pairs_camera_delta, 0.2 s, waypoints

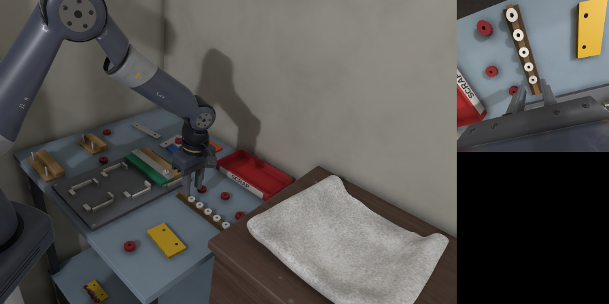R -97 95 948, -11 84 53, -68 33 -66, 32. Camera 652, 10 -84 -53

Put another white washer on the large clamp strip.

position x=-1 y=+10 z=+6 rotation rx=+0.1 ry=-0.5 rz=-0.1
